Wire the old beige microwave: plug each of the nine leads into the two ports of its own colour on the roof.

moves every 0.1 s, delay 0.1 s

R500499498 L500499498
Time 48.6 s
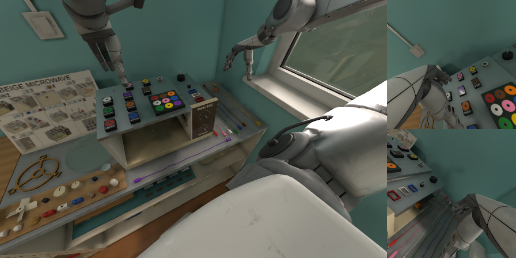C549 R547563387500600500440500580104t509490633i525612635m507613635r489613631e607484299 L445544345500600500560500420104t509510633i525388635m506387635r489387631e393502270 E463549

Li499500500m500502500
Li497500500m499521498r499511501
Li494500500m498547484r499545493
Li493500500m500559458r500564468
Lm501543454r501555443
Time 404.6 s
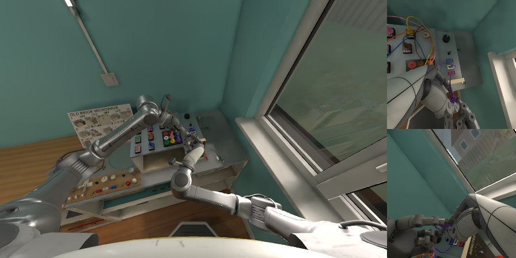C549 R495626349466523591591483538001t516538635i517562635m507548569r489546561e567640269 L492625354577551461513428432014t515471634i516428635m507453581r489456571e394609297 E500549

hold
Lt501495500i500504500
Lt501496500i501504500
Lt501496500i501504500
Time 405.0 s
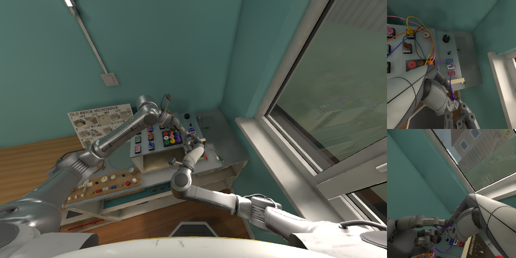C549 R495626349466523591591483538001t516538635i517562635m507548569r489546561e567640269 L492625354577551461513428432005t516464634i517433635m507453580r489456571e394609297 E500549

Lt501495500i501504500
Lt500501500i500504500
Li500504500
Lt501493498i500505499
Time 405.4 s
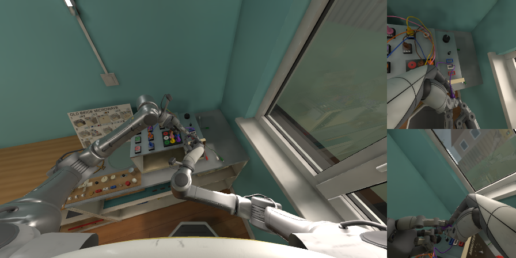C549 R495627349466523591591483538001t516538635i517562635m507548569r489546561e567640269 L492625354577551461513428432002t516463635i517436636m506453580r489456571e394609297 E500549

Lt502479493i502514494m500500497r500500498
Lt504469487i505523488r500500497
Lt504468486i505527487m500500496r500500497
Lt503469486i505526487m500500497r500500497
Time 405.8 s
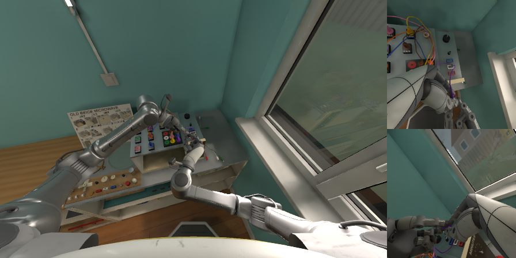C549 R495627349466523591591483538001t516538635i517562635m507548569r489546561e567640269 L492625354577551461513428432000t517460634i517438635m507453578r489456569e394609297 E500549

Lt503470486m500500497r500500497
Rt502510497 Lt503470486m500500497r500500497
Rt502512496i502489496 Lt503470487m500500497r500500497
Rt502513496i502488496m499500499r500501499 Lt503470487m500500497r500499497
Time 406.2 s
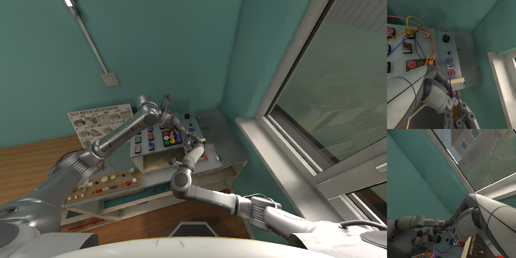C549 R495627349466523591591483538001t516538635i517562635m507548569r489546561e567640269 L492625354577551461513428432000t517460634i518438635m507453574r489456565e394609297 E500549

Rt502515495i502486495 Lt503470487m500500497r500499497
Rt502516494i502484494 Lt503470487m500500497r500499497
Rt502518494i503483494 Lt503470487m500500497r500499498
Rt502513496i502487496 Lt503470486m500500497
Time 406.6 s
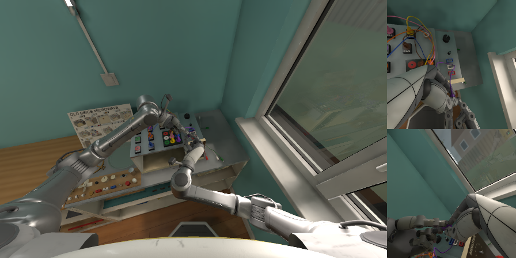C549 R495627349466523591591483538000t517539635i517561635m507548568r489547560e567640269 L492625354577551461513428432000t517460634i518438635m507452571r489455562e394609297 E500549

Rt501504499i501496499 Lt503470486m500499498r500498499
Rt500499500i500501500 Lt503470487m500499498
Lt503470487
Rt500499500i500501500 Lt503470487
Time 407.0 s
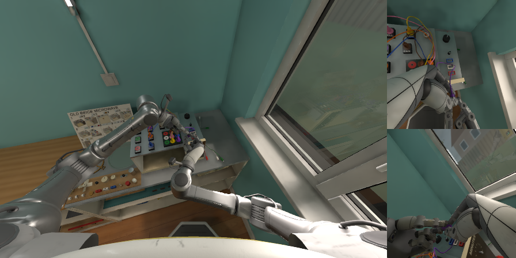C549 R495626349466523591591483538002t516537635i517563636m507548568r489547560e567640269 L492625354577551461513428432000t517460634i518438635m507451568r489453560e394609297 E500549

Lt503471487i504527487
Rt499497499i499503499 Lt503471487
Rt499494500i499507499m500499503r500499503 Lt503471487
Rt499495500m500500505r500497506 Lt503471487
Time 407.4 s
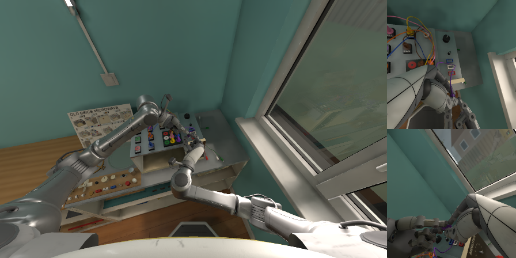C549 R495626349466523591591483538007t516534634i517566635m507548568r489547561e567640269 L492625354577551461513428432000t517460634i519438635m507451567r489453560e394609297 E500549

Ri500504500m500497506r500497507 Lt503471487
Rm500499507r500498507 Lt503471487
R502499498m500500505r500499505 Lt503471487
R502499497t500500499m500501505 Lt504471487
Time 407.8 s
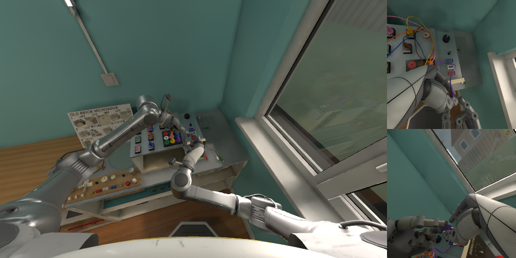C549 R495626349466523591591483538011t515531635i517570635m507546575r489543569e567640269 L492625354577551461513428432000t517460634i519438635m507451567r489453560e394609297 E500549

R503498493r500500502 L500499499t504471487
R505497489 L499498498501501500500t504471487
R508497487497500501500m500501502e506501496 L494497497504502501500t504471487
R510497489494499501500 L490495495507503502500t504471487
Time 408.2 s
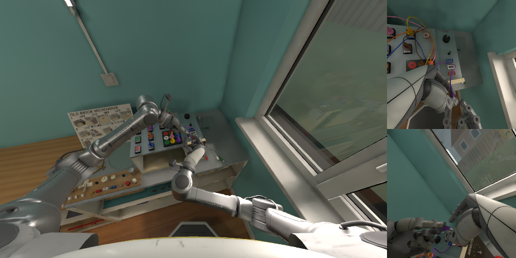C549 R497626346466523591591483538011t515531634i517570635m507547579r489543571e569641266 L491625354576551461512429431000t517460634i519438635m507451567r489453560e393608296 E500549

R511499494490497501500 L487492494511505504500t504471487
R512502500486495501500 L487490494514507505500t504471487
R514504502484495501500 L490489495516508505500t504471487
R513503503485495501500 L494488496516508505500t504471487
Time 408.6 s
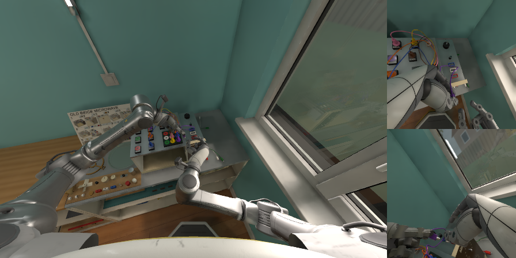C549 R501627344461538584589491545011t515531634i517570635m507547580r489543571e574641264 L485622353570562465510443419000t517460634i519438635m507451567r489453560e388606294 E500549

R510502502488496501500e506498502 L495487497516508505500t504471487
R507501501492498500500e504498504 L495487496515508505500t504471487
L495488496515508505500t504471487
R501499499499500500500 L495488496516507505500t504471487
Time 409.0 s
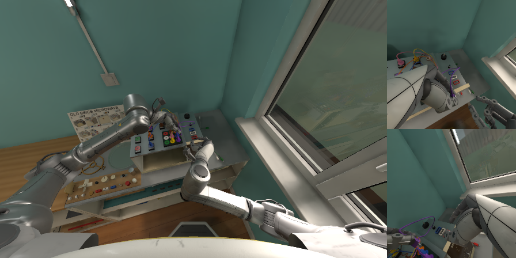C549 R504629345457550575587500550011t515531634i517570635m507547580r489543571e575641264 L482617352561574473503464407000t517460634i519438635m507451567r489453560e383603292 E500549

L495488496516507505500t504471487
L496488495516508505500t504471487
L496488495515508505500t504471487
L496489496514507505500t504471487
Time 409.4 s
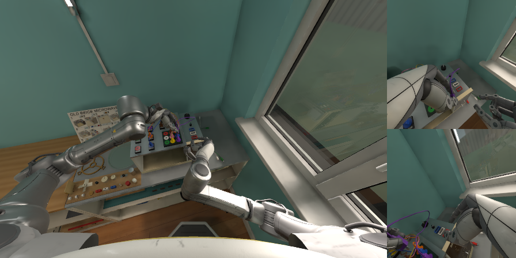C549 R504629345457550575587500550011t515531634i517570635m507547580r489543571e575641264 L480613351553584486494487401000t517460634i519438635m507451567r489453560e380601290 E500549

L497491497511505503500t504471487
L499495498507503502500t504471487
L500497498t504471487
Lt504471487
